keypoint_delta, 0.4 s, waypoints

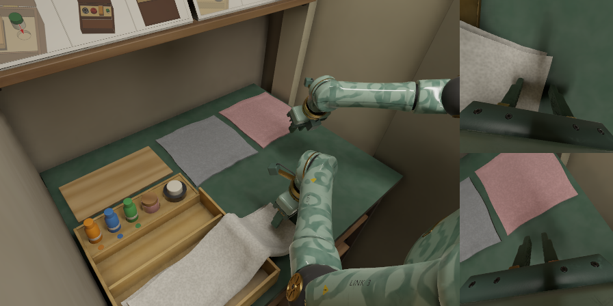R 238 600 758, -14 89 43, 94 -3 35, 22. L 171 671 465, -17 98 9, 77 7 64, 52. Base. Camera 1495, 3 69 72, 100 -4 0

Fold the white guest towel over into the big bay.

R500500500 L501509500500500500500501500 B500500500
